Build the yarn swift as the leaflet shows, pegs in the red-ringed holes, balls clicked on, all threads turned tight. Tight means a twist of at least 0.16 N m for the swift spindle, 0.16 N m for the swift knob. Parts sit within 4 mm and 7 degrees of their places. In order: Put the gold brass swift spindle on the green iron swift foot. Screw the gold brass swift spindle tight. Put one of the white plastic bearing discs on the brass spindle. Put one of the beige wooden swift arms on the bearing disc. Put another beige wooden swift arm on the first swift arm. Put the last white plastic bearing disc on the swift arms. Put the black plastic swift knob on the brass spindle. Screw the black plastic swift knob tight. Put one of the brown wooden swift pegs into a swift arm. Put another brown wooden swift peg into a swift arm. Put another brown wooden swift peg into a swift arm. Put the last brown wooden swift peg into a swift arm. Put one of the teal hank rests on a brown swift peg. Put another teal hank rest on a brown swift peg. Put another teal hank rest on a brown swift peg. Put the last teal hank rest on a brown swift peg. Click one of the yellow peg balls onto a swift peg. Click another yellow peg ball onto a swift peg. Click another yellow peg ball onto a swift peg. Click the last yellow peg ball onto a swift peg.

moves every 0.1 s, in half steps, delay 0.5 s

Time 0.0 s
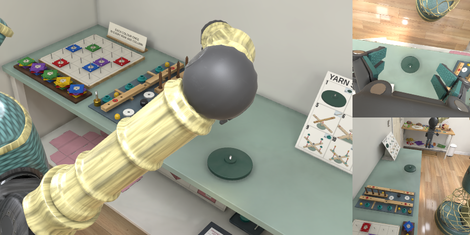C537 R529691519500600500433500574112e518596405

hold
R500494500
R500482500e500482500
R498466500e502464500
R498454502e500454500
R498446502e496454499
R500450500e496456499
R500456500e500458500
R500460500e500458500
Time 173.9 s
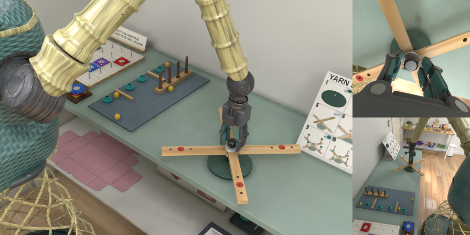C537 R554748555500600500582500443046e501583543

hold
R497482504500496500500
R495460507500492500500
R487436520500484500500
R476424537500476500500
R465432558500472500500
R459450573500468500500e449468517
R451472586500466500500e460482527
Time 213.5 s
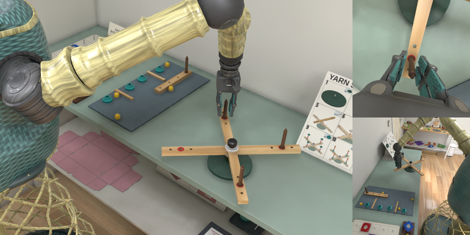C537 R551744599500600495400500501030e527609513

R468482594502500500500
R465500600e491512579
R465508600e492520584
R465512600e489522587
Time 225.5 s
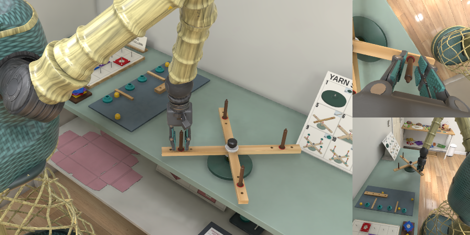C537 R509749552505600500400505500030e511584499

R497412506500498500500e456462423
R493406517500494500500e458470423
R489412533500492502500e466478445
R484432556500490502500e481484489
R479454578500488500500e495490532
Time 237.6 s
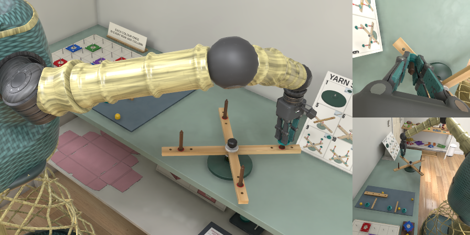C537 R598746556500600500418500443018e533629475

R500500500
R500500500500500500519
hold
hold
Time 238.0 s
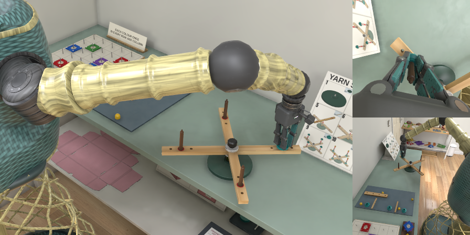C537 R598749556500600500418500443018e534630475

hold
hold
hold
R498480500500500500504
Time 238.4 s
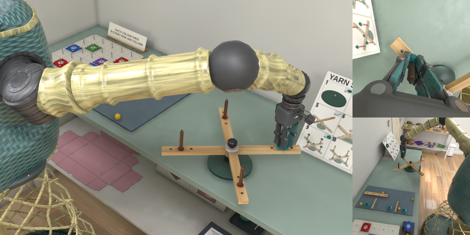C537 R598749556500600500418500443028e534630475

R498456502
R493426505
R486408512e482462481
R470404524e482458485
R452418536e482454499
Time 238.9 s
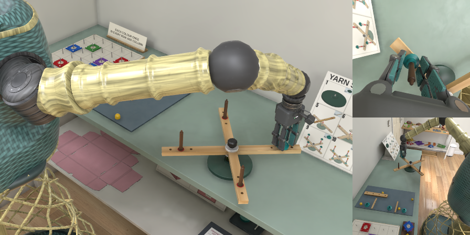C537 R598748556500600500418500443040e533629475

R434440553e484456514
R420464565e488462527
R411484572e493468537
R407500573e497474546
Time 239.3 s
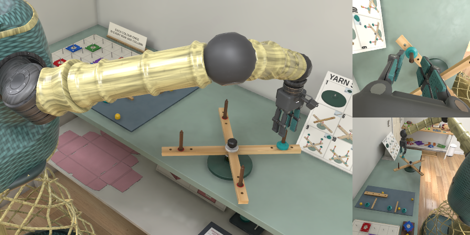C537 R596732558500600500418501443041e531623472

R409510572e499478550
R409516574e500482559
R407518573e499484563
R407518573e497484566
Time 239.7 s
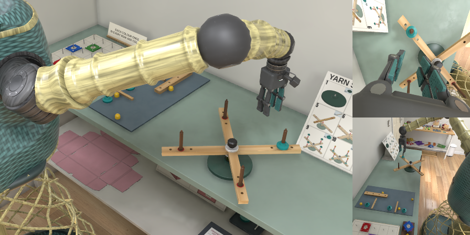C537 R578721572501600500418501443041e527612477

R409516572e494484570
R409516572e493486574
R409518572e493488578
R409518572e490490581
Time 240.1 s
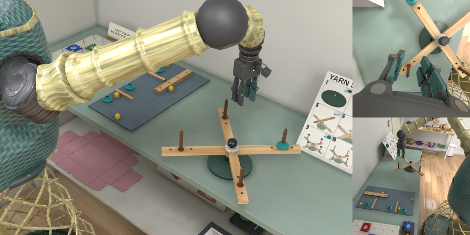C537 R561724586501600500418500443041e526608485

R409516574e486492585
R409516572e482494586
R407516573e479494588
R411516572e477496588
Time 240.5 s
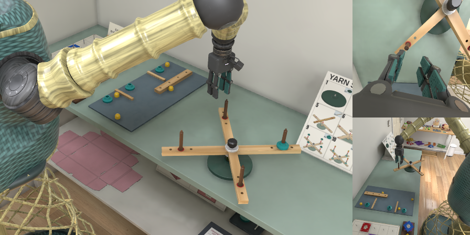C537 R539728604501600500418500443041e525603506

R411516572e475500589
R409518572e471502591
R409516572e467504590
R411516570e463506588
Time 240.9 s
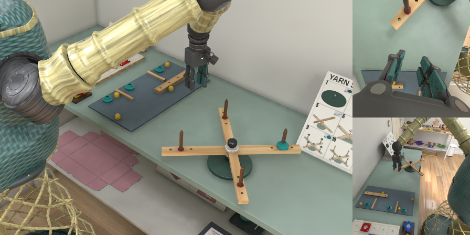C537 R519732621501600500418500443041e521601525

R409516570e461510587
R409516572e457512587
R409518574e453516588
R411522572e454520584
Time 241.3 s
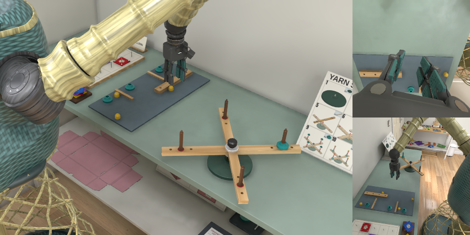C537 R499735637501600500418500443041e514601546

R413528570e452526584
R418538565e452532582
R430552555e457540575
R445560543e464544566
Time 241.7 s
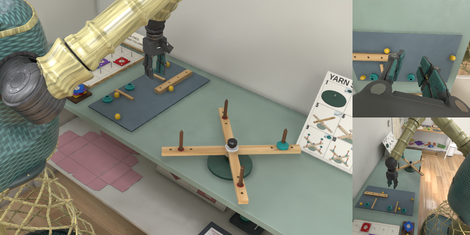C537 R482739651500600500418500443041e507603561

R466560527e477544549
R480556515
R491542507
R498524502500502500500
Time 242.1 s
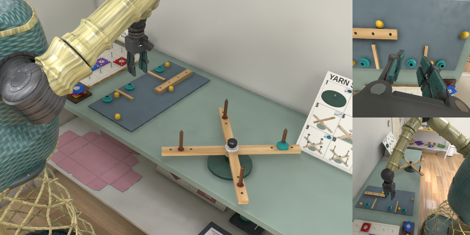C537 R462748668500600500418500443041e495611584

R500512500
hold
hold
hold
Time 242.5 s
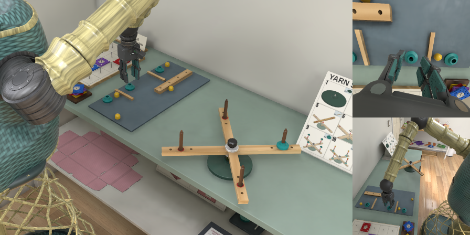C537 R457759672500600500418500443041e491618591

R498514502
R498528502
R498528502
R500520500
R500510498
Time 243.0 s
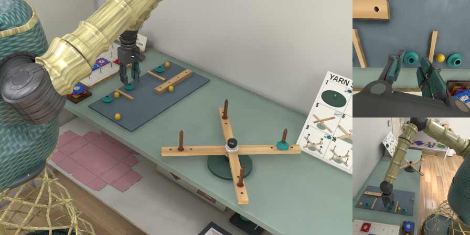C537 R457761672500600500418500443041e490620593

hold
hold
R500500500500500500460
hold
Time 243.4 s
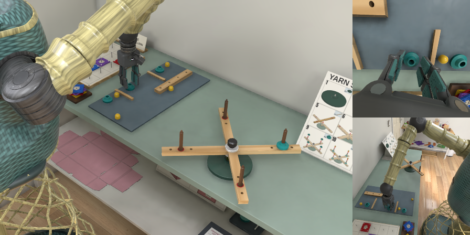C537 R457766673500600500418500443041e490623595

hold
hold
R498500500
hold
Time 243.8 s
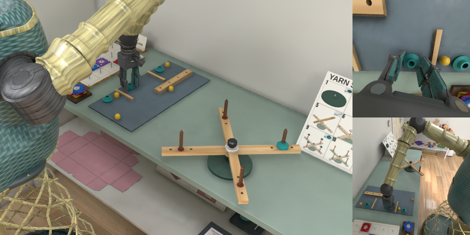C537 R457767672500600500418500443039e490624595

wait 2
R503486490
R509470479e516476476
R518454460
R526450443
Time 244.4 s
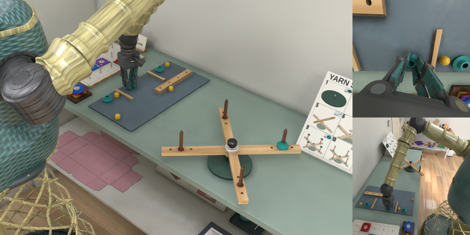C537 R457767672500600500418500443019e490623595

R535452426
R536458416e537450428
R539464413
R539468411
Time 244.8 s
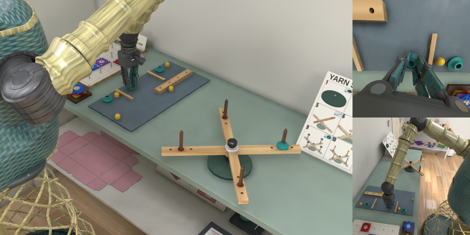C537 R458761668500600500418500443019e492618591

R539468409
R539468409e530460417
R541468409e533464414
R541468409e527464411
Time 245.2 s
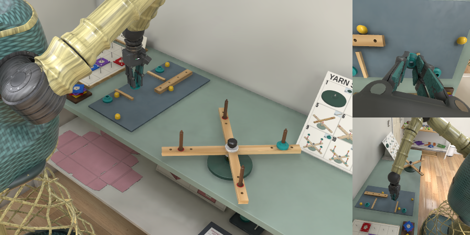C537 R466752650500600501418501443019e498606576

R539468411e523466410
R539470411
R541468409
R541470409e519474398
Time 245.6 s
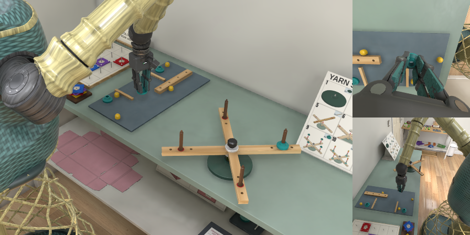C537 R475745630500600501418501443019e504596558

R539470411e517480393
R539468411e512482391
R541468411
R541468409
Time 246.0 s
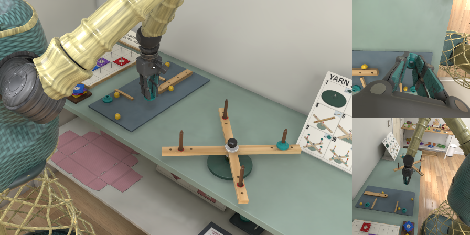C537 R483738610500600501418500443019e508588537

R541470411e499492379
R541470411e496500374
R539474413e491502380
R536478418e487504391
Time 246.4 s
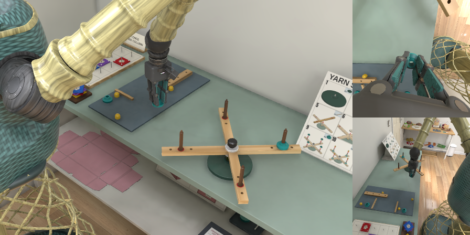C537 R490732593500600501418500443019e510585519

R532490432
R526500445
R517506464
R511506481
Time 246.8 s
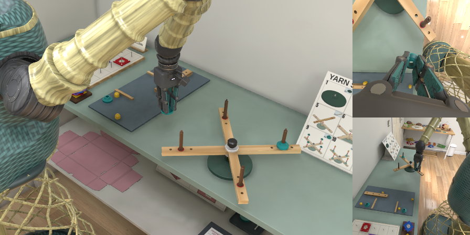C537 R499726573500600501418500443019e510583492

R505506493
hold
hold
hold
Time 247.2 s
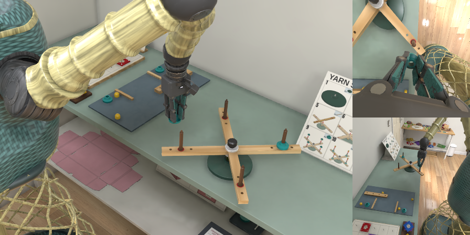C537 R505724558500600500418500443019e507585470

hold
R507500493
R514502486e502512474
R517504482
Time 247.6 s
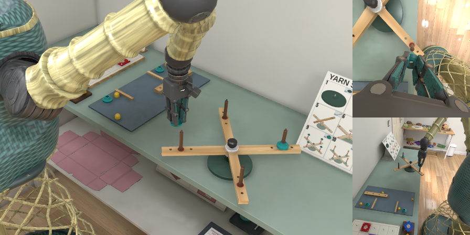C537 R506725557500600500418500443019e507585469

R516506484
R512510490
R507512495
R502514498
R500514500
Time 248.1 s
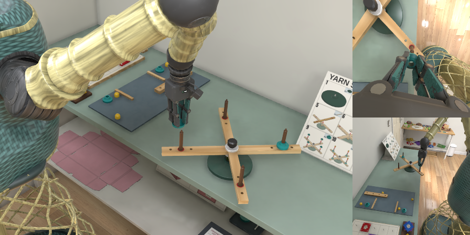C537 R508726554500600500418500443019e508587465

R500514500
R500514500
R500514500
R500514502
